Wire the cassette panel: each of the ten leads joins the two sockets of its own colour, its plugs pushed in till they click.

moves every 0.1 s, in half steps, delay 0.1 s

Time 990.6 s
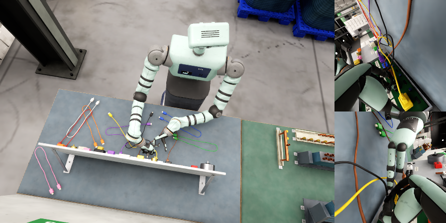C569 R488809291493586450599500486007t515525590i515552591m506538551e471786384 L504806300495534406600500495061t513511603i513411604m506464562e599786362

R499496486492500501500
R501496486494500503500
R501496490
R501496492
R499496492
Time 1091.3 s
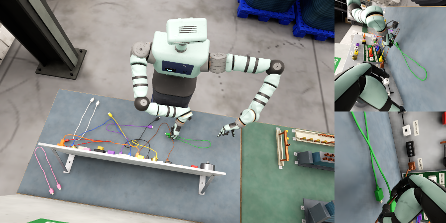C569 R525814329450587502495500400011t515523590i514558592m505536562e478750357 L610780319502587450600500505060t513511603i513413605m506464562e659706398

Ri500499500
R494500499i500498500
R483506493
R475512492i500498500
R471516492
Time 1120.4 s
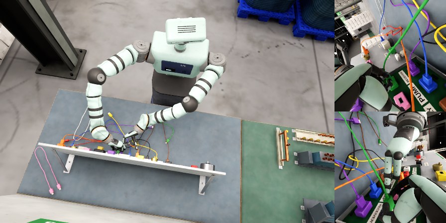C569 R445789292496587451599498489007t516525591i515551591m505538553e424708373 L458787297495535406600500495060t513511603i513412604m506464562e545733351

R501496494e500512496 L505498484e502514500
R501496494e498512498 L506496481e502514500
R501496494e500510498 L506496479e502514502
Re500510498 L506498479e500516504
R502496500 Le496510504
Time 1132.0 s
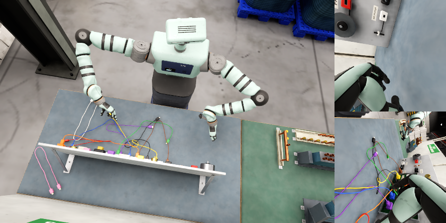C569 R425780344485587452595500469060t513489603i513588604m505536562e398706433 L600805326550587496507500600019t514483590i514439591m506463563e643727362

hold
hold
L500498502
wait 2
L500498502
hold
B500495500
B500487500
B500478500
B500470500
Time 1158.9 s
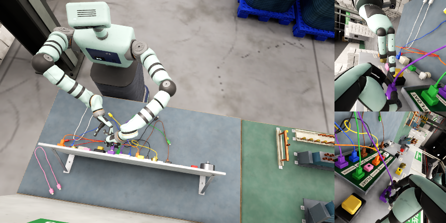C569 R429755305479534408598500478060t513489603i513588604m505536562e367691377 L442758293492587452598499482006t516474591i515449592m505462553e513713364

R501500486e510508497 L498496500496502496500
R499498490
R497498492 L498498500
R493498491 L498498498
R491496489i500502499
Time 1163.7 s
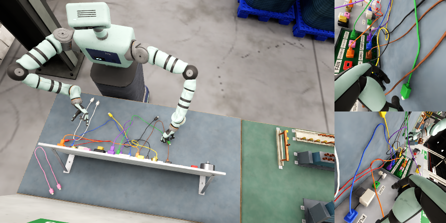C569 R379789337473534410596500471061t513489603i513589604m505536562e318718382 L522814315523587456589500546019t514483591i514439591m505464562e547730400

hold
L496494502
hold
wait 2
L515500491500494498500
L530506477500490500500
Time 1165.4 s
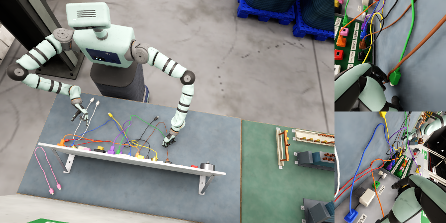C569 R378789336473534410596500471061t513489603i513589604m505536562e318718382 L524823311527586457584501554022t514483591i513434592m505464562e545736396

L488502525i501507498
Lt501496499
Lt501492498i501505498m500500498
L498498500t501501500i500498501m500500501
Lm500500501
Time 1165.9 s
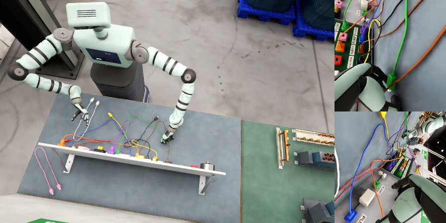C569 R379789337473534410596500471061t513489603i513589604m505536562e318718382 L522823315527587458584500554015t513479590i514441590m505464562e545735397

Li499495502
Lt500504501
L498492502i499497501
L496482502500498500500
L490466505500494500500t500500501i500499500
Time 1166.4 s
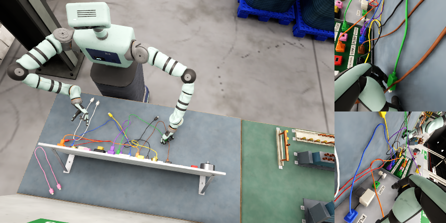C569 R379789337473534410596500471061t513489603i513589604m505536562e318718382 L522823315527587458584500554020t514483591i514438592m505464563e545735397

L485454509500488500500t500499500i500501500
L479458514500480500500
L481468516500474500500
L489482513502478500500
L495496508502484498500
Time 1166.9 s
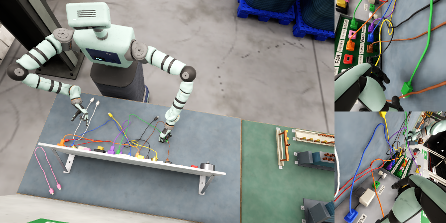C569 R378789337473534410596500471061t513489603i513589604m505536562e318718382 L518814317532586461576501565020t514483591i514438592m505464563e541718391

L499500506
L500498502500498500500
hold
L498496502
L496498504
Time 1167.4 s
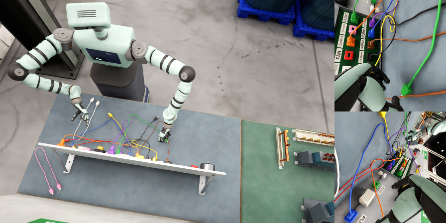C569 R379789337473534410596500471061t513489603i513589604m505536562e318718382 L518814318535587465571500571020t514483591i514438592m505464563e540716389

L487508515500508500500
L478518526500516500500
L482528522500514500500
L489532513500508500500
L500528502
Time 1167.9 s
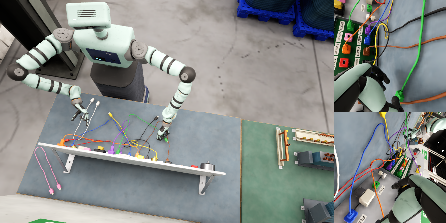C569 R379789337473534410596500471061t513489603i513589604m505536562e318718382 L514819322532587462576500564020t514483591i514438592m505464563e540721389

L511520493
L517508487
L517500485
L511500489
hold
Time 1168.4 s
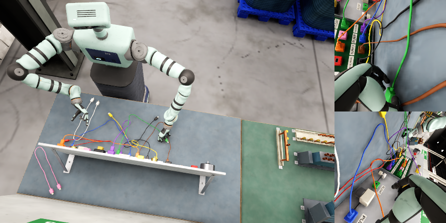C569 R378789337473534410596500471061t513489603i513589604m505536562e318718382 L517823319532587462577500564019t514483590i514438591m505464563e540725388

hold
hold
L500500500500496500500t500499500
L500502500500492500500t501492498i502509497m500500498
Lt502483495i503516493m500500497
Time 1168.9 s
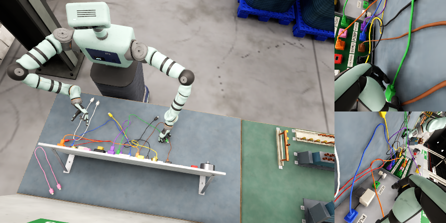C569 R378789337473534410596500471061t513489603i513589604m505536562e318718382 L517823319532587462576501565018t513482590i514439591m505464563e540725388

Lt503478491i504521489
Lt503482493i503515493m500500497
L498498500t502486495i501512496m500500497
Lt503484493i502514494
Lt503481491i503516492m500500497
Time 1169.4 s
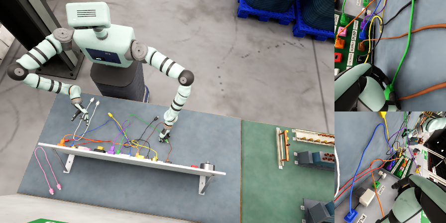C569 R378789337473534410596500471061t513489603i513589604m505536562e318718382 L517823319533587463575500567007t513474589i515447589m505463558e540724387

Lt504480489i504518490
Lt504480489m500500497
Lt504479488i503519489
Lm500499498
hold
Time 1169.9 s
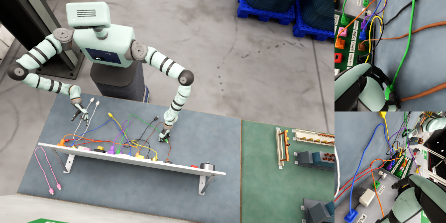C569 R378789337473534410596500471061t513489603i513589604m505536562e318718382 L517823319533587463575500567006t513474590i515447590m505463554e540724387

hold
L500496500
L500488500
L500472502
L498458504t503482489i503517490m500500499
L496454504t502486492i502513493m500499498
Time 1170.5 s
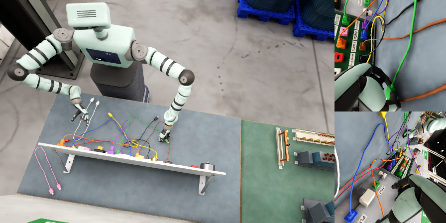C569 R379789336473534410596500471061t513489603i513589604m505536562e318718382 L518821318533587463575500567006t514474591i515448591m505462553e540722388

L498456502t501490495i501510496
L500466500
L498478500m500500501
L498488502
hold
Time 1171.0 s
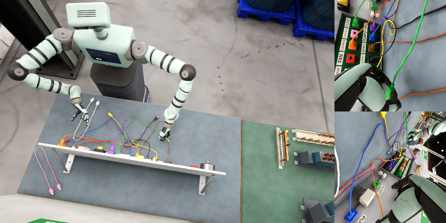C569 R378789337473534410596500471061t513489603i513589604m505536562e318718382 L517812318533587463575500567007t515474591i515448592m505462552e540715391

hold
L492486501500506500500
L482472502500514500500
L468452501500524498500
L454436500500534500500
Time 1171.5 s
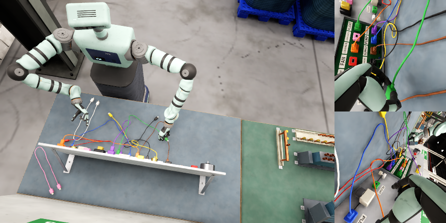C569 R379789336473534410596500471061t513489603i513589604m505536562e318718382 L515808318530587460579500561007t515474591i515448592m505462553e541712392

L446422499500542500500t501489494i502511494
L442416497500544500500t501486493i503513493e506484518
L446420499500542500500t501484491i503515491e510496519
L456430500500538500500t502482490i503517490e505498510
L464446499500528500500t503480489i501518488e500500500
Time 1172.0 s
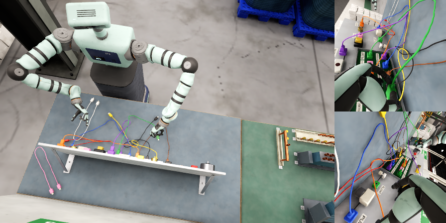C569 R378789336473534410596500471061t513489603i513589604m505536562e318718382 L501789317515587452595500530006t514474591i518448592m505462553e542708397

L476464500500518500500t504479487i503520486e498500496
L488482501
Lt503482490i504517489
Lt502486492i503513492m500500499
Lt501490495i502510495
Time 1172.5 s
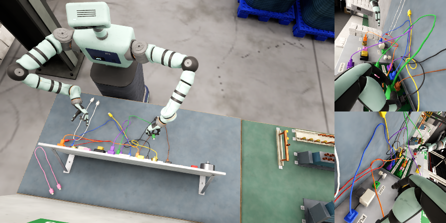C569 R378789336473534410596500471061t513489603i513589604m505536562e318718382 L496782316508587451599500515007t515474591i515448592m505462553e542707398

hold
B500499500
B500490500
B501477500
B501470500
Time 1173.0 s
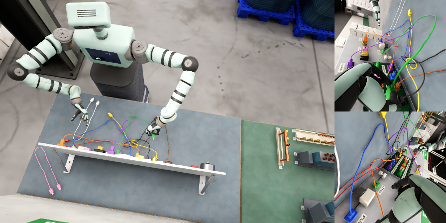C569 R378789337473534410596501471061t513489603i513589604m505536562e316718382 L495782316507587451599500515007t515474591i515448592m505462552e541707398

B500473500
B500485500
hold
hold
hold
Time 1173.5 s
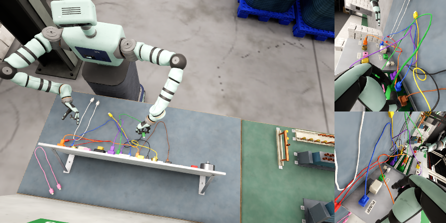C569 R364790338473534410596499471061t513489603i513589604m505536562e306718383 L481781318509586451599499515007t515474591i515448592m505462552e530707399

hold
hold
hold
hold
hold
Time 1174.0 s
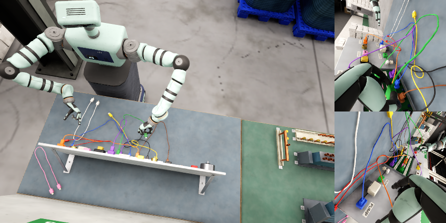C569 R366789338473534410596500471061t513489603i513589604m505536562e306718383 L484781318508587451599500515007t515474591i515448592m505462552e530707399

hold
hold
hold
hold
hold
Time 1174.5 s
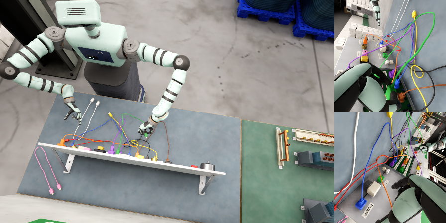C569 R367789338473534410596500471061t513489603i513589604m505536562e306718383 L484782318508587451599500515007t515474591i515448592m505462552e530707399

hold
hold
hold
hold
hold
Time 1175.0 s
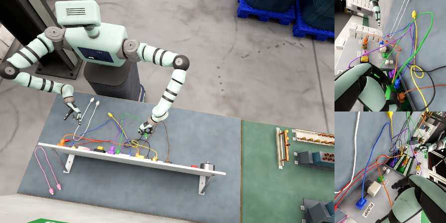C569 R367789338473534410596500471061t513489603i513589604m505536562e306718383 L484782318508587451599500515007t515474591i515448592m505462552e530707399

hold
L486488505
L470476507500502500500
L449460510500504500500
L427448514500506500500
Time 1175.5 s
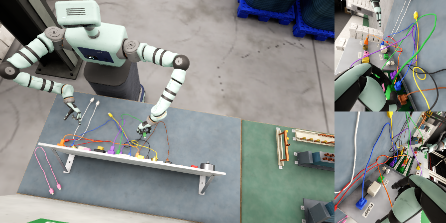C569 R367789338473534410596500471061t513489603i513589604m505536562e306718383 L481779318507587451599500515007t515474591i515448592m505462552e530706399

L411436516500508500500
L405430516500508500500e470458474
L403428518500508500500e466456473
L403430518500508500500t500490496i502510494m500500501e465464471
L405442516500508500500e461470465
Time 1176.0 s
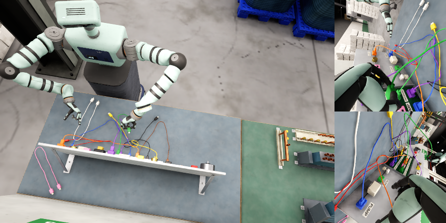C569 R367789338473534410596500471061t513489603i513589604m505536562e306718383 L458763321504587450600500508007t515474591i515448592m505462552e524696394

L409458514500508502500e455468462
L417494511500508502500
L426530506500508502500
L436566501500508500500t501488494i502512493
L442592499498508500500t501485493i502514491e436522433
